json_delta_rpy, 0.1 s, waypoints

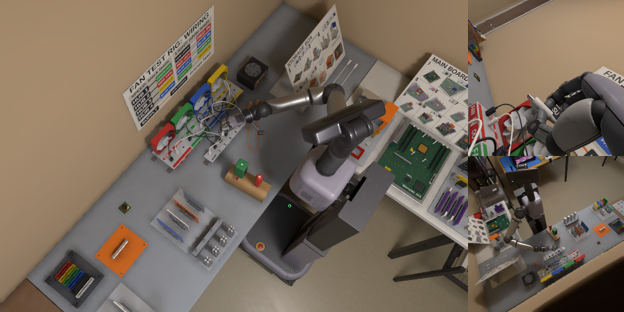R 481 -10 950, 44 60 -66, 21 65 73, 0, tips 19 34 89, 15 51 92, 5 38 52, -8 37 46. Base. Camera 77 549 2443, 18 -32 -93, -80 -60 5

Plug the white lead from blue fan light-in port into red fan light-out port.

{"arm": {"position": {"x": 51.7, "y": 46.9, "z": 0.5}, "rotation": {"roll": -18.4, "pitch": -6.0, "yaw": -10.3}, "thumb": {"thumb_x": 2.7, "thumb_y": 26.8, "thumb_z": -27.4}, "index": {"index_x": 9.3, "index_y": -32.2, "index_z": -30.7}, "middle": {"middle_x": 0.0, "middle_y": 0.5, "middle_z": -0.2}, "ring": {"ring_x": 0.0, "ring_y": 0.1, "ring_z": -0.7}}, "base": {"forward": -0.5, "left": -0.2, "turn_left": 0.0}}
